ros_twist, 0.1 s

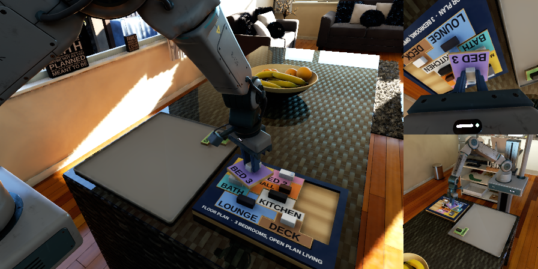R 549 -316 101, 17 -7 -98, 41 91 0, 21. Base. Camera 68 -491 532, 69 47 -55, 54 -84 -6

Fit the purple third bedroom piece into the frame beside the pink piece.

twist: {linear: {x: 0.066, y: -0.227, z: -0.003}, angular: {x: 0.02, y: -0.02, z: 0.53}}
gripper: {position: 0.000}
cmd_vel: {linear: {x: 0.000, y: 0.000}, angular: {z: 0.00}}
